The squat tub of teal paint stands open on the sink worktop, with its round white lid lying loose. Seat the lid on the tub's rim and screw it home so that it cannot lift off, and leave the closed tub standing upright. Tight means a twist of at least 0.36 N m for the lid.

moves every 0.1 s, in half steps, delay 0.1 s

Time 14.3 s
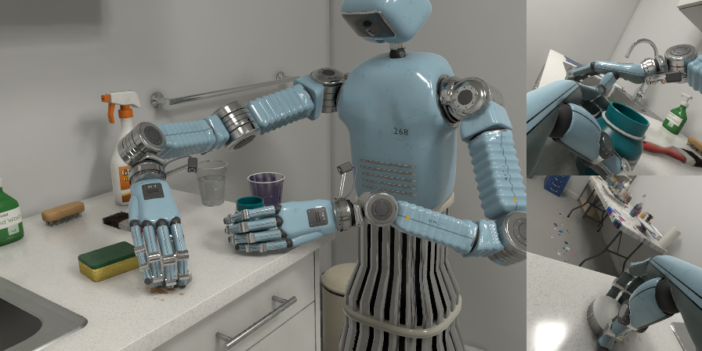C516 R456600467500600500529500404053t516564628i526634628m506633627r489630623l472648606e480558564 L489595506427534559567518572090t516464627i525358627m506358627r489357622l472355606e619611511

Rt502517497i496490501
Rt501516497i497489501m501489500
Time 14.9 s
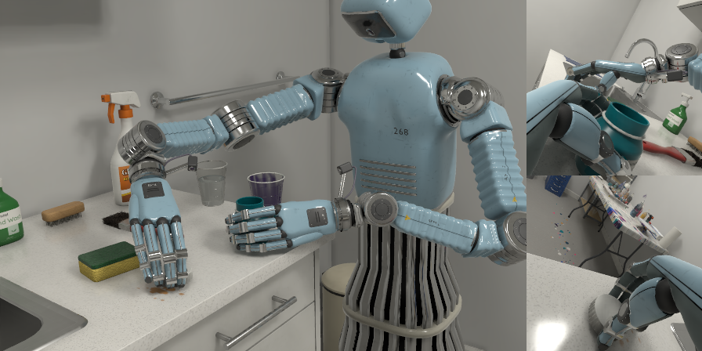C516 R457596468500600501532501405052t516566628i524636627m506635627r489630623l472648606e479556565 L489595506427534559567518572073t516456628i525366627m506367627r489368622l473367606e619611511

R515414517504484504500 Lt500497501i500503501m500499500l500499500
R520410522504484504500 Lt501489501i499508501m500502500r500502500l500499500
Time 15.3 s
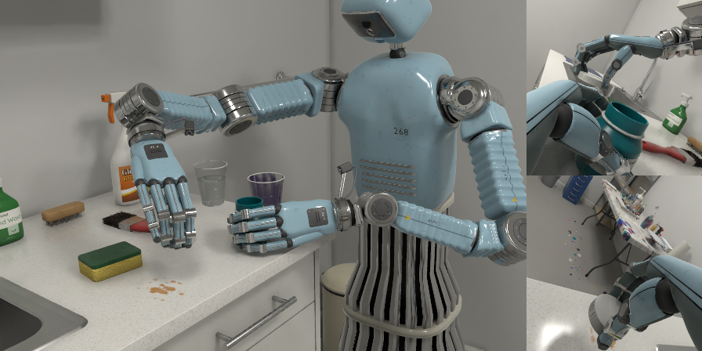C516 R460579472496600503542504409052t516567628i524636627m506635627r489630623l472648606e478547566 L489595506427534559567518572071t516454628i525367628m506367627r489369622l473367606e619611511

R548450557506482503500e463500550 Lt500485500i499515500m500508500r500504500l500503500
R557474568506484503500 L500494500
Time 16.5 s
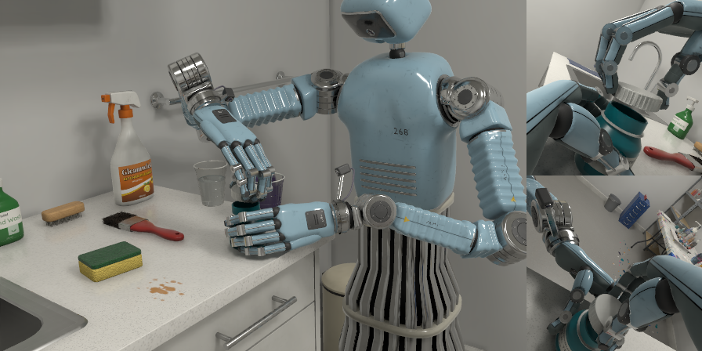C516 R486576502489599508566513426052t516567628i524636627m506635627r489630623l472648606e465559590 L488595502426534558566519573068t516452629i525367628m506367628r489369622l473370606e618611511

hold
R500508500 L501500501
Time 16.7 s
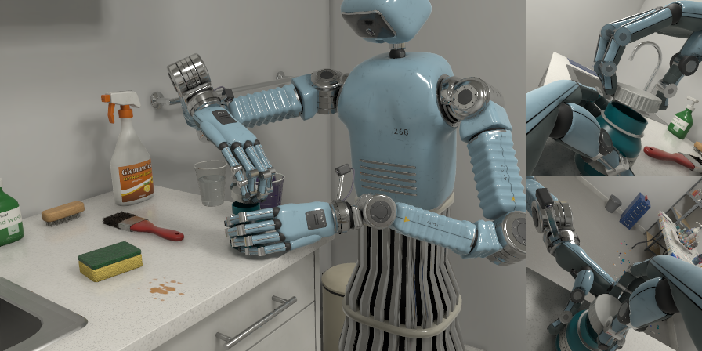C516 R486576502489599508566513426052t516567628i524636627m506635627r489630623l472648606e465559590 L488595502426534558566519573068t516452629i525367628m506367628r489369622l473370606e618611511

R497516497497500500500
R497516497
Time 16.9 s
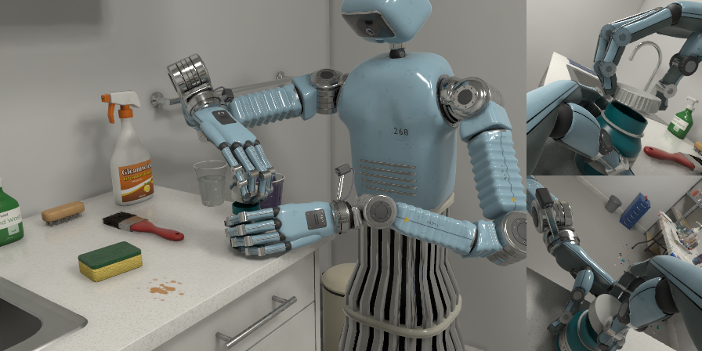C516 R486578502489599507566513426052t516567628i524636627m506635627r489630623l472648606e465560590 L488595502426534558566519573068t516452629i525367628m506367628r489369622l473370606e618611511

R499510501
R497506506 L500500500
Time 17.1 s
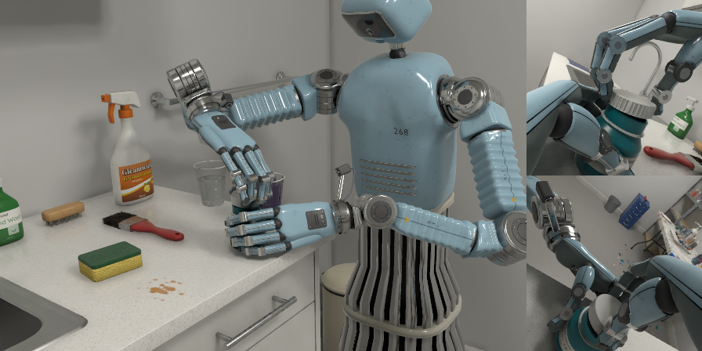C516 R486579502489599507566512426052t516567628i524636627m506635627r489630623l472648606e465561590 L488595502426534558566519573068t516452629i525367628m506367628r489369622l473370606e618611511

R493502507
R493504507497500494500
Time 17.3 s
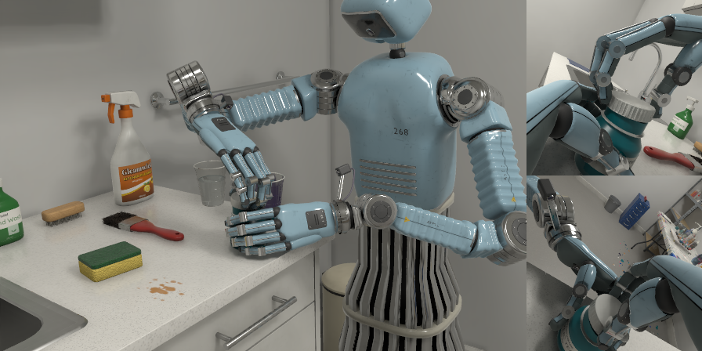C516 R485580503489599507566512426052t516567628i524636627m506635627r489630623l472648606e465561591 L488595502426534558566519573068t516452629i525367628m506367628r489369622l473370606e618611511

R496506504493500490500
R496510502493500487500
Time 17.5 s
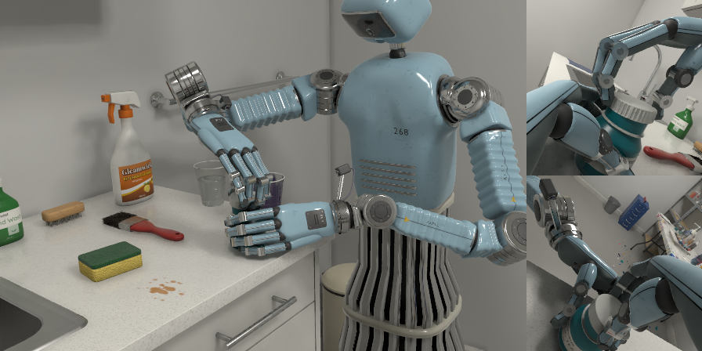C516 R485580503492600505567509426052t516567628i524636627m506635627r489630623l472648606e465563593 L488595502426534558566519573068t516452629i525367628m506367628r489370622l473370606e618611511

R496512502491500486500e499520518
R500512500494500489500
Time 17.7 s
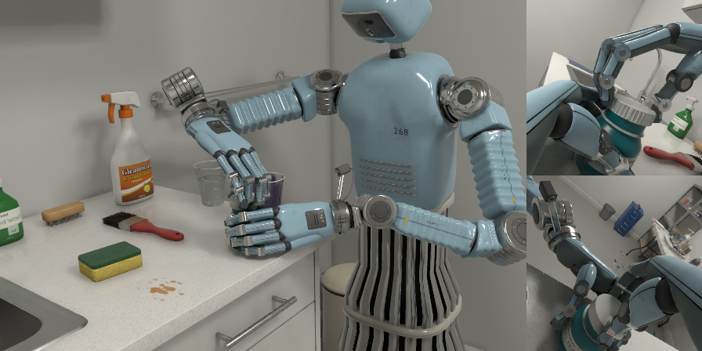C516 R485581503497600502567503426052t516567628i524636627m506635627r489630623l472648606e465565595 L488595502426534558566519573068t516452629i525367628m506367628r489370622l473370606e618611511

R501508499
R501504499
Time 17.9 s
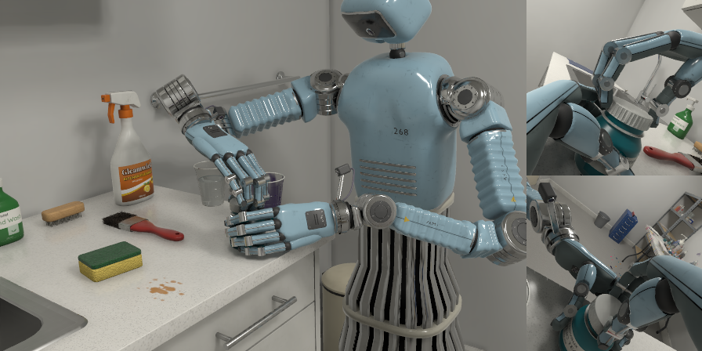C516 R485582503501600500567499426052t516567628i524636627m506635627r489630623l472648606e465566595 L488595502426534558566519573068t516452629i525367628m506367628r489370622l473370606e618611511

hold
hold
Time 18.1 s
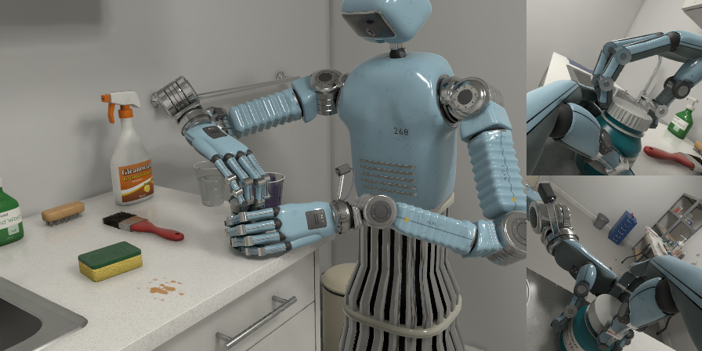C516 R485582503501600500567499426052t516567628i524636627m506635627r489630623l472648606e465566595 L488595502426534558566519573068t516452629i525367628m506367628r489370622l473370606e618611511

R501506501501524501500
R503508503501550501500
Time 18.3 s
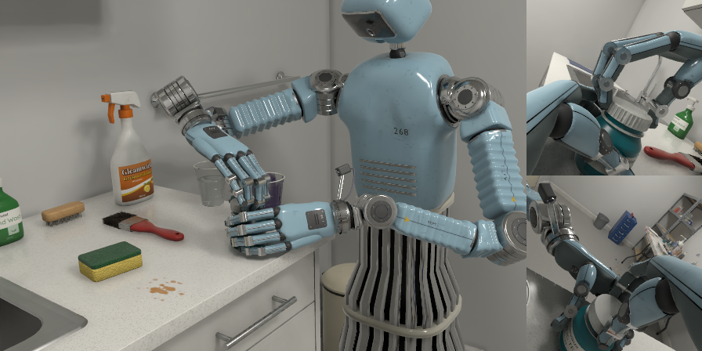C516 R485582503500600500566499424052t516567628i524636627m506635627r489630623l472648606e464566597 L488595502426534558566519573068t516451629i525367628m506367628r489370622l473370606e618611511

R506508506501574501500
R509510505503590500500e493502548
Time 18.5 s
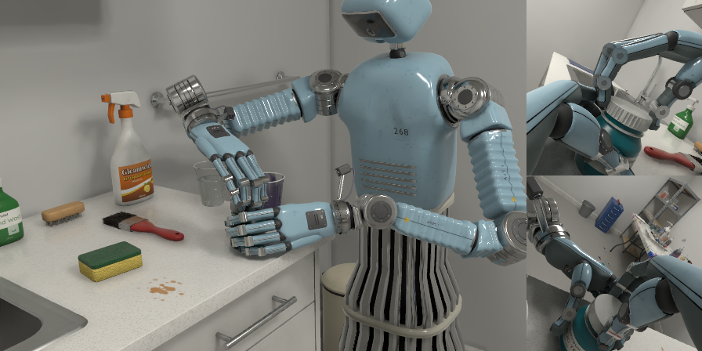C516 R485582503500600500547500412052t516567628i524636627m506635627r489630623l472648606e463566604 L488595502426534558566519573068t516451629i525367628m506367628r489369622l473370606e618611510

R510510504503594500500e499506516
R510508501500596500500e505506474
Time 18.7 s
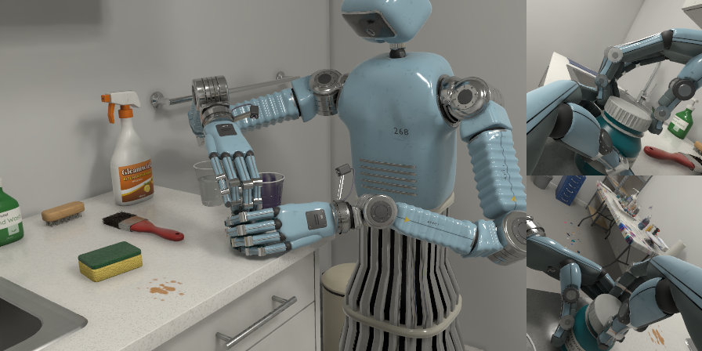C516 R487582504500600501505501400052t516567628i524636627m506635627r489630623l472648606e463567606 L488595502426534558566519573068t516451629i525367628m506367628r489369622l473370606e618611510

R510508498500600500500e514504430
R508508494501604499500
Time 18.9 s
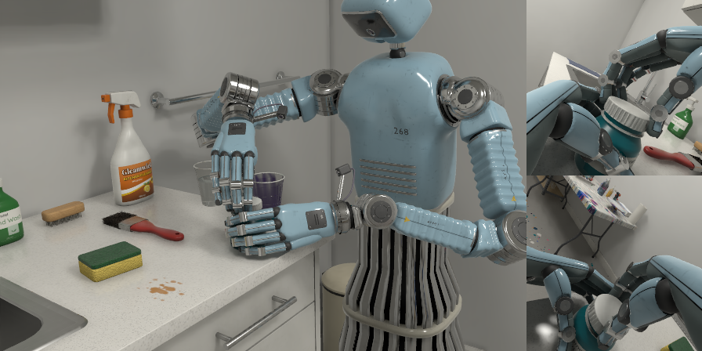C516 R488583504500600500478500403052t516567628i524636627m506635627r489630623l472648606e464567600 L488595502426534558566519573068t516451629i525367628m506367628r489369622l473370606e618611510

R508506494501600499500e537480378
R508506494501588501500e537450389
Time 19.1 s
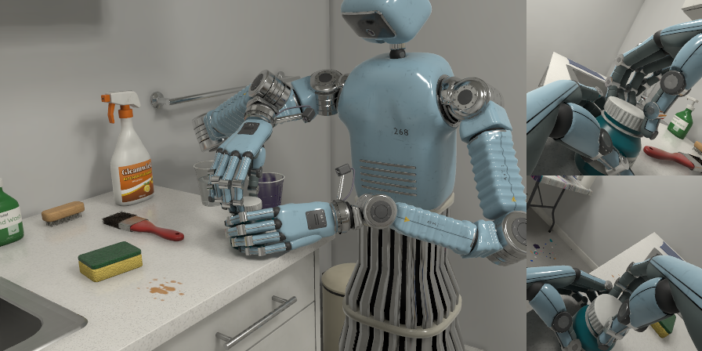C516 R489583503501600499442500418052t516566628i524636627m506635627r489630623l472648606e468565587 L488595502426534558566519573068t516451629i525367628m506367628r489369622l473370606e618611510

R508506491504578501500e532402403
R508508491503578500500e539348413
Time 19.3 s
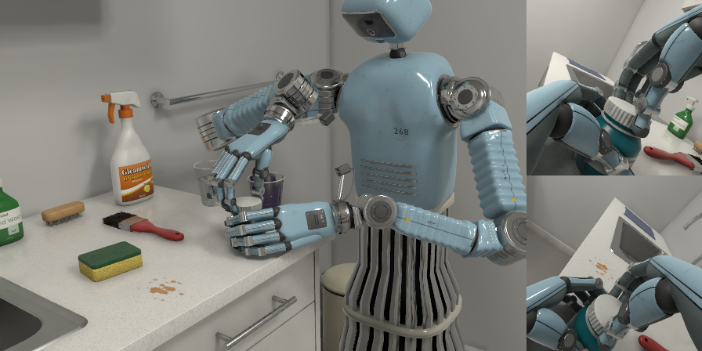C516 R490583503500600499420500440052t515567628i524636627m506635627r489630623l472648606e471556576 L488595502426534558566519573068t516451629i525367628m506367628r489369622l473370606e618611510

R505506491503582500500e560336417
R501506490503588500500e584366417
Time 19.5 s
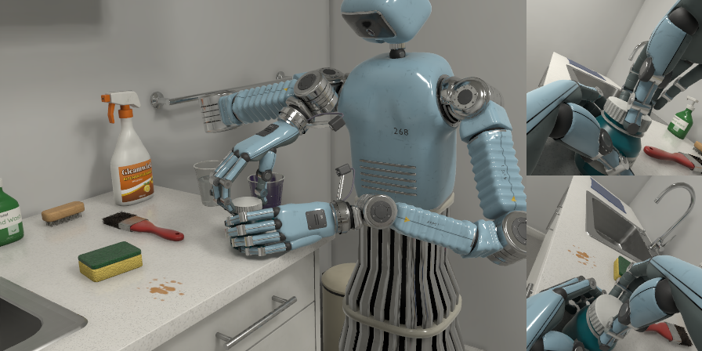C516 R490583502500600500403500474052t515567628i524636627m506635627r489630623l472648606e477538567 L488595502426534558566519573068t515451629i525367628m506367628r489369622l473370606e618610510

R498506490503598500500e604404417
R497506492501600499500e611438421
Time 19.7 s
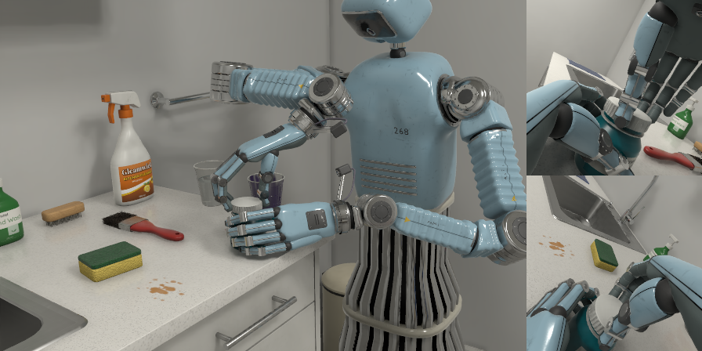C516 R490583501500600500400500500052t515567628i524636627m506635627r489630623l472648606e488527558 L488595502426534558566519573068t515451629i525367628m506367628r489369622l473370606e618611511

R497506492500592500500e606470433
R496506493500584500500e603492441
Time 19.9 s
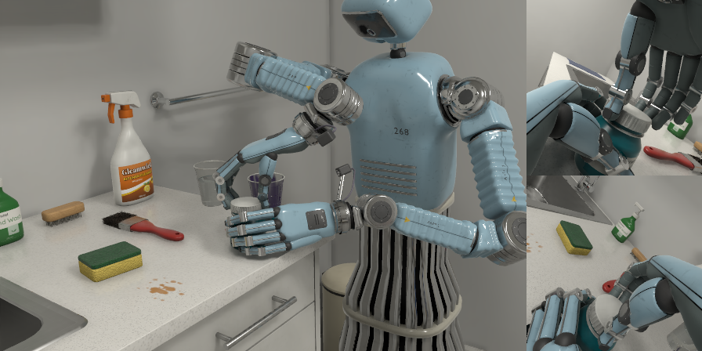C516 R490583500500600501407500537052t515567628i524636627m506635627r489630623l472648606e500523551 L488595502426534558566519573068t515451629i525367628m506367628r489369622l473370606e618610511

R496506496500568500500e592508453 L500500500
R496506496500548500500
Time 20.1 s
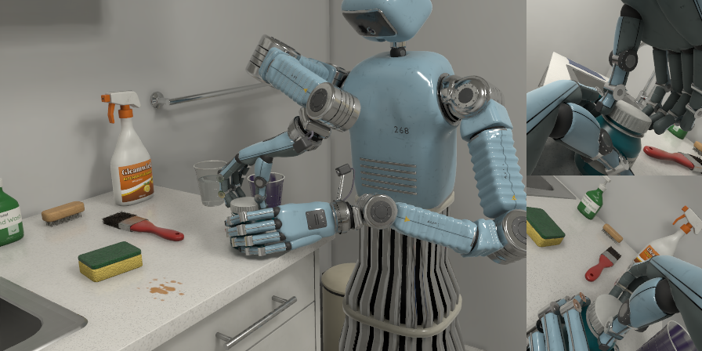C516 R490583499500600501422500563052t516567628i524636627m506635627r489630623l472648606e511524545 L488595502426534558566519573068t515451629i525367628m506367628r489369622l473370606e618610511

R496506499500536500500
R499504499499528501500
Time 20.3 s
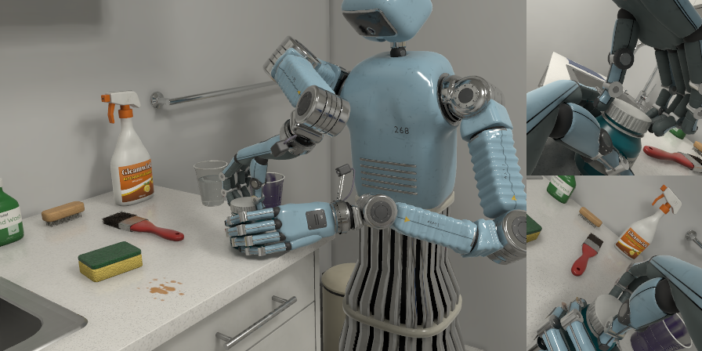C516 R489583499500600501433499574052t516566628i524636627m506635627r489630623l472648606e517527542 L488595502426534558566519573068t516451629i525367628m506367628r489369622l473370606e618610511

R501504496497514500500
hold
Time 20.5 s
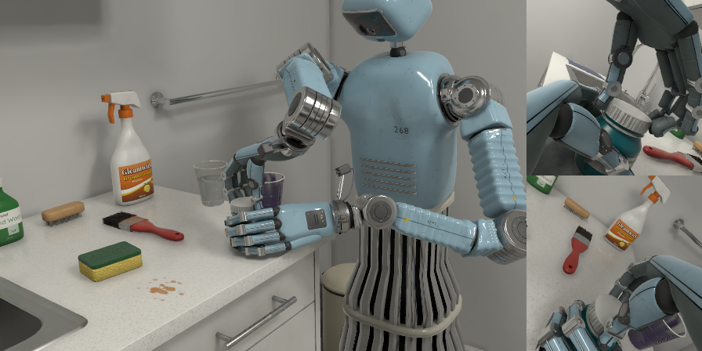C516 R489583498500600500440500580052t516567628i524636627m506635627r489630623l472648606e522529540 L488595502426534558566519573068t516451629i525367628m506367628r489369622l473370606e618610511

R500504500 Lt502487499r500505501
hold
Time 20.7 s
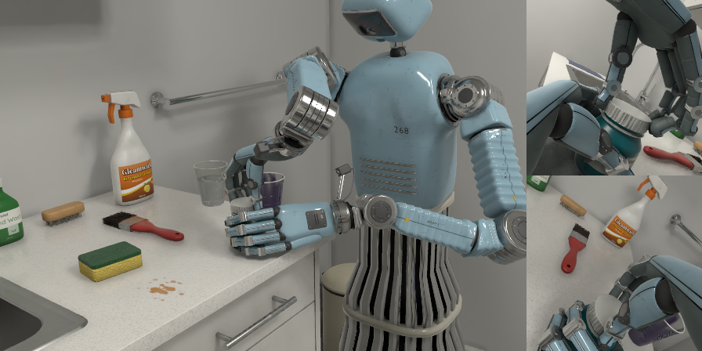C516 R489583498500600500440500580052t516567628i524636627m506635627r489630623l472648606e522529541 L488595502426534558566519573068t516452629i525367628m506367628r489369622l473370606e618610511

hold
Rt501490500i500506500m500509500r500507500
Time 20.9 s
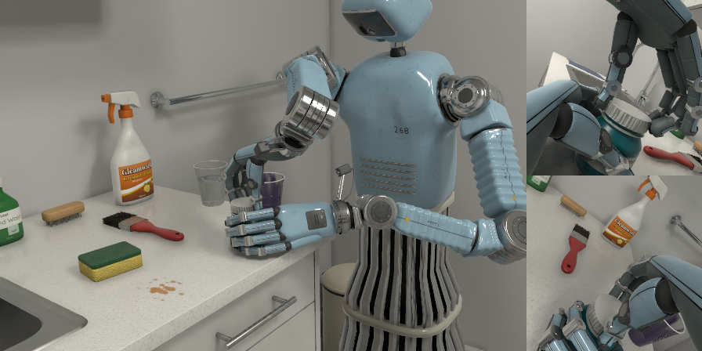C516 R489583498500600500440500580052t516567628i524636627m506635627r489630623l472648606e522529541 L488595502426534558566519573069t516453628i525367628m506367628r488370623l473370606e618610511

Rt503489500i500508499m500511499
Rt504488500i499510498m500511499
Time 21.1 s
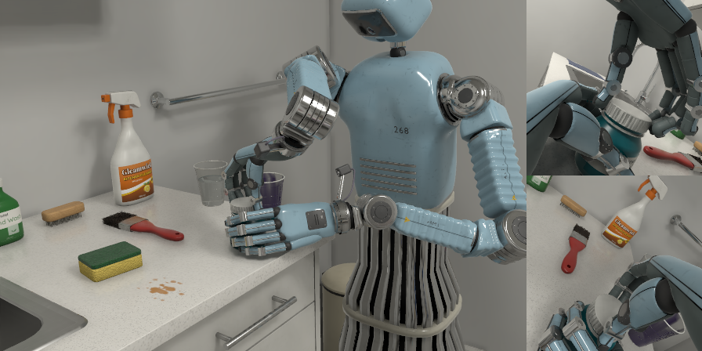C516 R489583498501600500440500580068t518558628i524642627m507644626r489636623l472648606e522529541 L488595502426534558566519573069t517453628i525366628m506367628r488370623l473370606e618610511

Rt502494499i500506499 L499500501
R500498500499500501500t499498500i501500501m500499501
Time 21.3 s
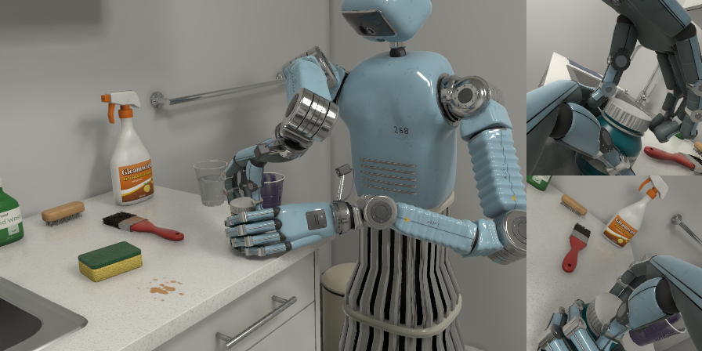C516 R489583498501600500440500580073t519556628i523646626m507646626r489637623l472648606e521529541 L488595502426534558566519573069t517453628i525366628m506367628r488370623l473370606e618610511

Rt498500499i501497501m500496501
Rt498500500i501497501 L500500503
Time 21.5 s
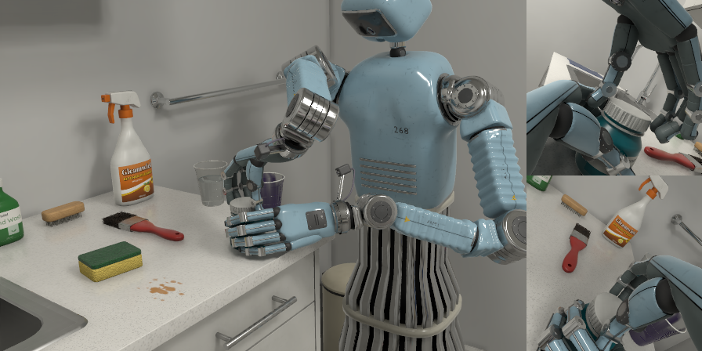C516 R489583498500600500440500580069t517557628i524643627m507643627r489637623l472648606e521529541 L488595502426534558566519573069t517453628i525366628m506367628r488370623l473370606e618610511

Rt499499500
hold
hold
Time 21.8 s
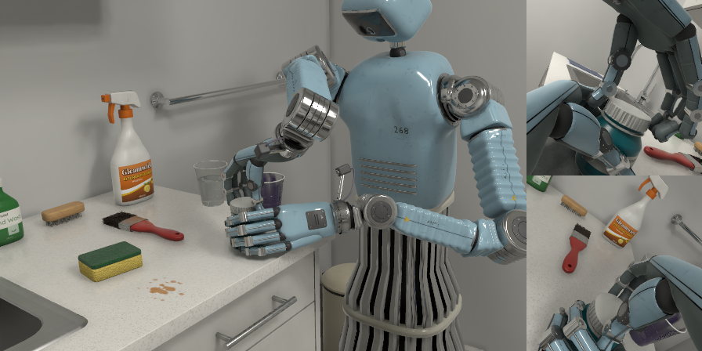C516 R489583498500600500440500580069t516557628i525643627m507643627r489637623l472648606e521529541 L488595502426534558566519573069t517453628i525366628m506367628r488370623l473370606e618610511

R501498501500480500500e496450513 Le500502500
R502496504500460500500
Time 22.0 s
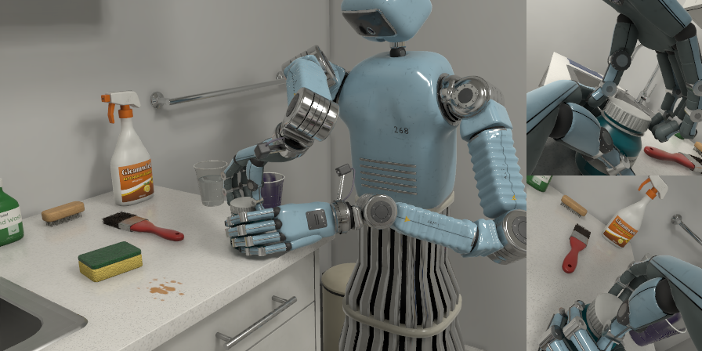C516 R489584498500600500435500576069t516557628i525643627m507643627r489637623l472648606e521525542 L488595502426534558566519573069t517453628i525366628m506367628r488370623l473370606e618610511

R503492508500444500500e474402542
R503496508500432500500
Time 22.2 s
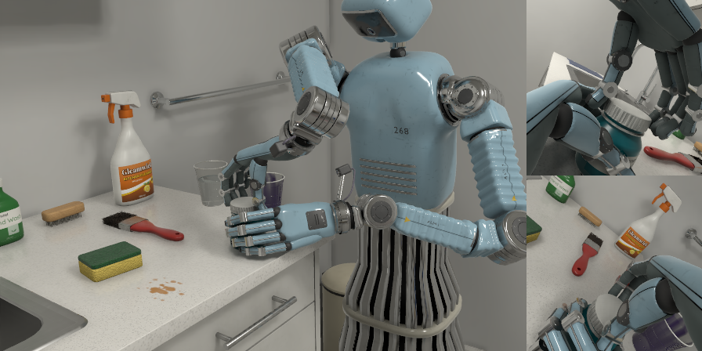C516 R489583499500600500421500561070t516556628i525643627m507643627r489637623l472648606e519514546 L488595502426534558566519573069t517453628i525366628m506367628r488370623l473370606e618611511

R503498508500422500500 Lt499486500r501503500
R503498511500410500500
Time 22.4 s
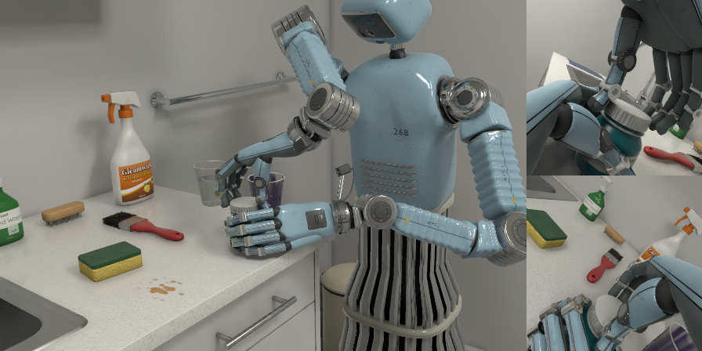C516 R490582500499600499404499527070t516556628i525643627m507643627r489637623l472648606e515504552 L488595502426534558566519573069t517453628i525366628m506367628r489370623l473370606e618611511

R502500513501400499500e459414583
R497500514501396499500e443432592
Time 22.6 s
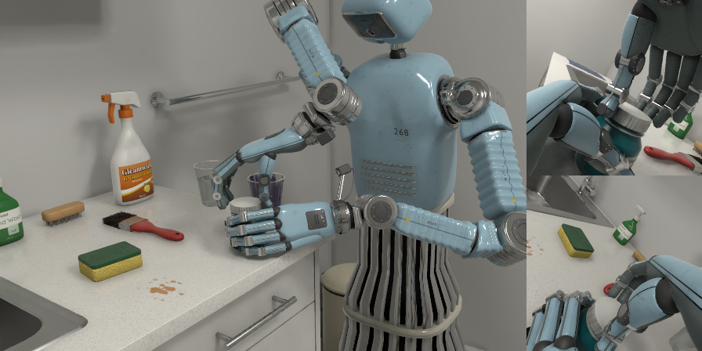C516 R490582501500600500401500488070t516556628i525643627m507643627r489637623l472648606e511494561 L488595502426534558566519573069t516452628i525366628m506367628r489369623l473370606e618611511

R497502514501396499500e408464603
R496504513501396499500e377502615
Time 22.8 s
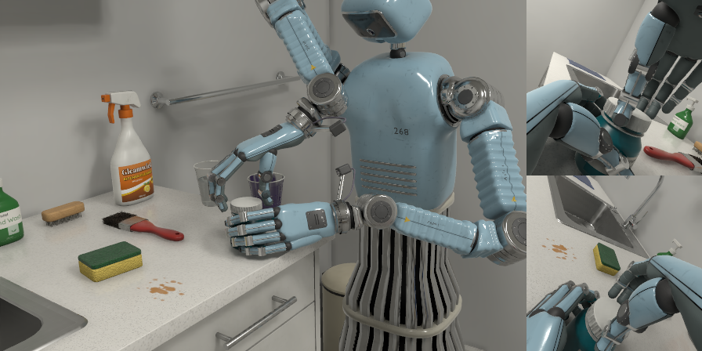C516 R490582502500600500414500450070t516556628i525643627m507642627r489637623l472648606e502490572 L488595502426534558566519573069t516452628i525366628m506367628r489369623l473370606e618611511

R493502510500400500500e374526623
R492502509500416500500e394542611
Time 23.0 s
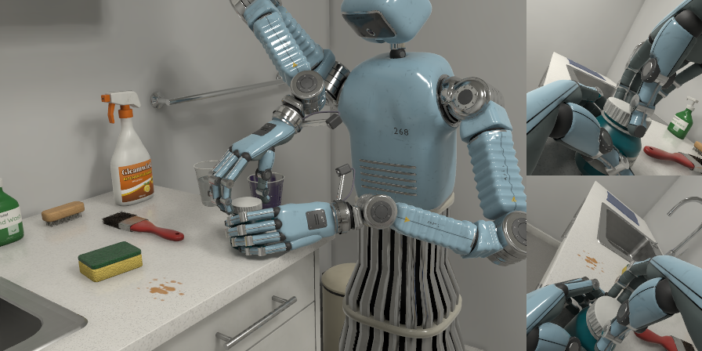C516 R489582503500600500431500427070t516556628i524643627m507643627r489637623l472648606e488492585 L488595502426534558566519573069t516452628i525366628m506367628r489369623l473370606e618611511

R492502506500440500500e428538584
R493504502500468500500e464524543
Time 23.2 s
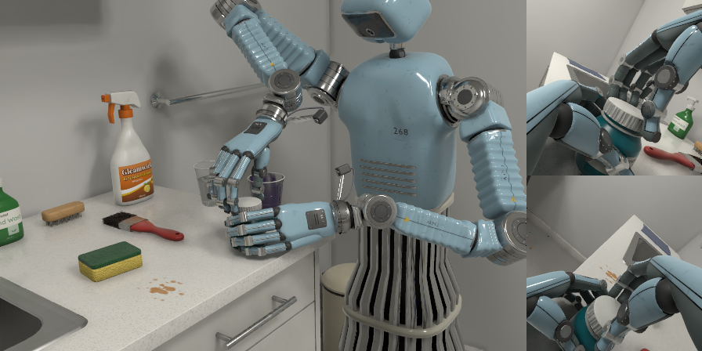C516 R488582504499600500453499411070t516556628i524642627m507642627r489637623l472648606e480496595 L488595502426534558565519573069t516452628i525366628m506367628r489369623l473370606e618611511

R497504500 L499500501
hold
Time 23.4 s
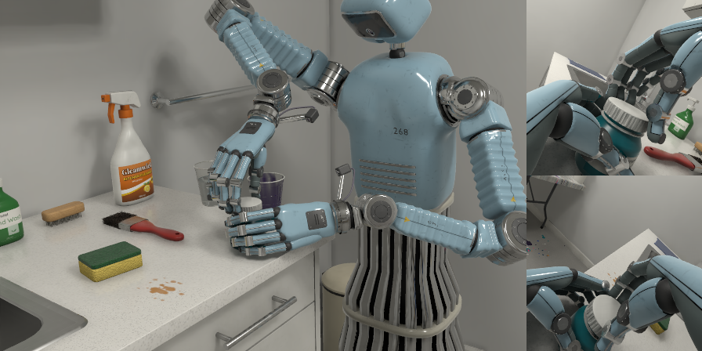C516 R488582504499600500455499411069t516556628i524642627m507642627r489637623l472648606e479497597 L488595502426534558565519573069t516452628i525366628m506367628r489369623l473370606e618611511

hold
Rt500507499i501493500m500493500r500493500
Rt500511500i501491501m500489500
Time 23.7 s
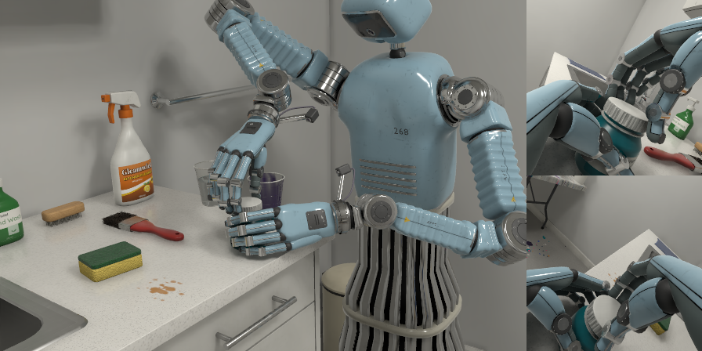C516 R488582504499600500455499411066t516558628i524640627m507641627r489635623l472648606e479497597 L488595502426534558565519573069t516452628i525366628m506367628r489369623l473370606e618611511

R500502500i501491501m500489501 L500500500
Ri500492500
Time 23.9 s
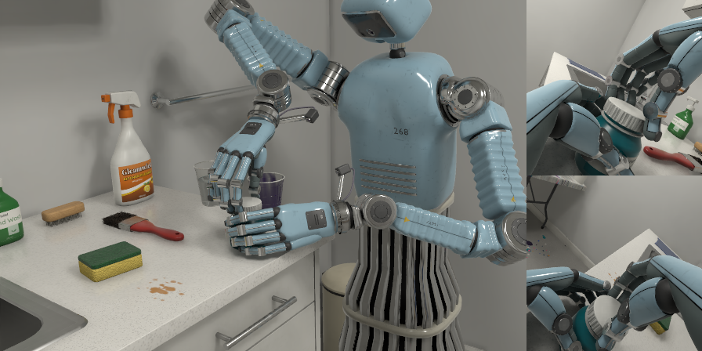C516 R488583503500600500455500411055t516563628i525636628m506635627r489630623l472648606e479497597 L488595502426534558565519573069t516452628i525366628m506367628r489369623l473370606e618611511

Rt499505500i500490500m500490500
Rt498506500i500489501m500489500
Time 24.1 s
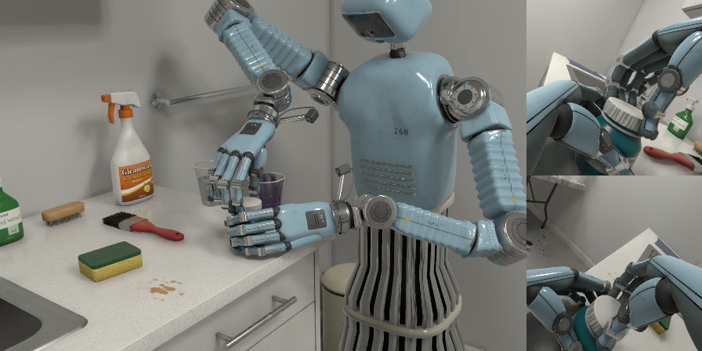C516 R488583503499600500455500411054t516563628i525634627m506633628r489630623l472648606e479497596 L488595502426534558566519573069t516452628i525366628m506367628r489369623l473370606e618611511

Rt498508500i500489501m500489500
Rt499512499i499489501m500489500
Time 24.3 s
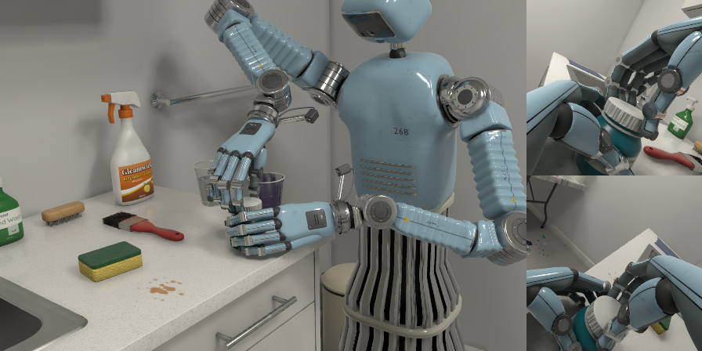C516 R488583503499600500455500411053t515562629i526632628m506631628r489630623l472648606e479497596 L488595502426534558566519573069t516452628i525366628m506367628r489369623l473370606e618611511

Rt501516497i499489500m500489499
Rt501514497i498489500
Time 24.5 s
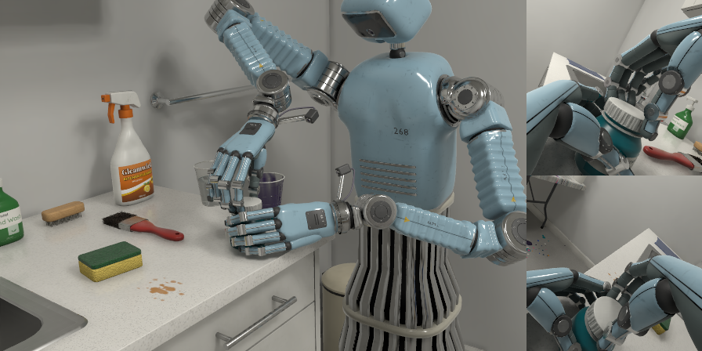C516 R488583503499600500455499411051t514563629i525632628m506631628r489630623l472648606e479497596 L488595502426534558566519573069t516452628i525366628m506367628r489369623l473370606e618611511

hold
hold
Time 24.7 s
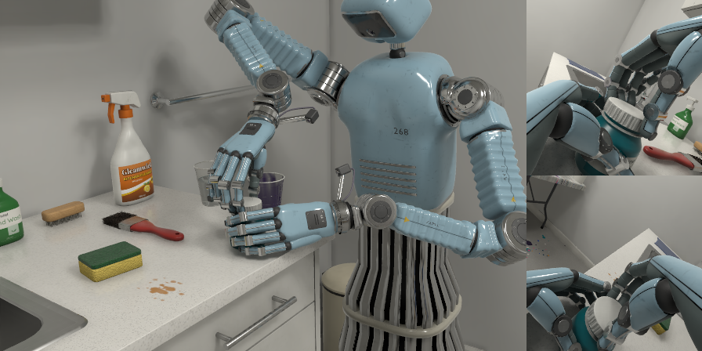C516 R488583503499600500455499411052t514563629i525632628m506631628r489630623l472648606e479497596 L488595502426534558566519573069t516452628i525366628m506367628r489369623l473370606e618611511

R501500501501526499500
R503500500501556499500e540484435
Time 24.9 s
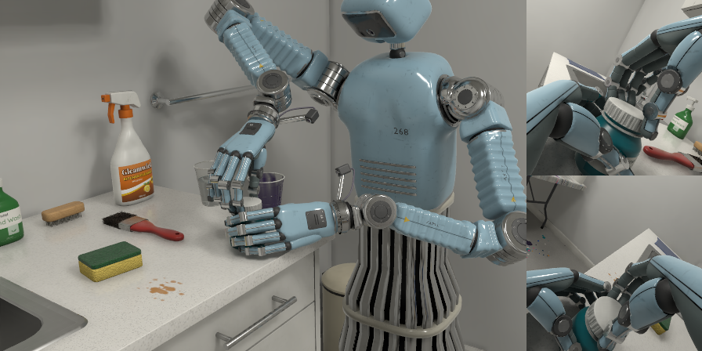C516 R488583503500600500448500415052t514563629i525632628m506631628r489630623l472648606e480497594 L488595503426534558566519573069t516452628i525366628m506367628r489369623l473370606e618611511

R506502497500574500500
R507502496500584500500e571490397
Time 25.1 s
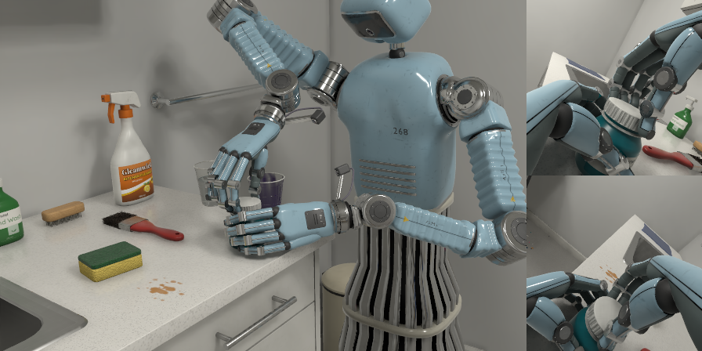C516 R489583503500600500427500432052t514563629i525632628m506631628r489630623l472648606e486495585 L488595502426534558566519573069t516452628i525366628m506367628r489369623l473370606e618611511

R504500496500588500500t504509498i500495499m500497499e577500396
R504500496501588501500t505512498i500494500m500495499
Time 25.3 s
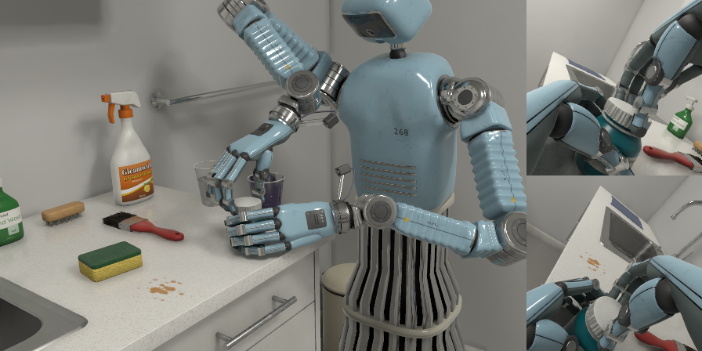C516 R489583502500600499412500452052t514563629i525632628m506631628r489630623l472648606e494495573 L488595502426534558566519573069t516452628i525366628m506367628r489369623l473370606e618611511

R504502496501588501500t506514498i500492500m500493499
R501500496500586500500t504515497i499489500m500490499e562542421
